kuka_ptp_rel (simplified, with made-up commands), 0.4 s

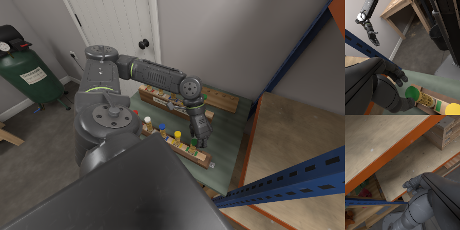R joints 111 126 -132 125 -76 56 -141, 263 -330 105, -14 87 -48, 76 -21 -62, 81, tips 13 -10 103, 18 89 104, 3 90 105, -11 90 102, -24 88 86. L joints 62 79 -75 136 107 -60 -55, 298 187 147, 0 0 -100, 22 98 0, 30, tips 12 -18 105, 20 -61 105, 5 -61 105, -9 -35 55, -18 -33 49. Torso joints 792. Base. Head 53 53. Camera 95 59 595, 36 49 -80, 80 -60 0

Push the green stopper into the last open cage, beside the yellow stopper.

L: GRIP(19.6)
L: SET_thumb({thumb_x 0.1, thumb_y -5.0, thumb_z 0.0})
L: SET_index({index_x 0.0, index_y 5.2, index_z 0.0})
L: SET_middle({middle_x 0.0, middle_y 4.9, middle_z 0.0})
L: SET_little({little_x 0.3, little_y 0.1, little_z 1.4})
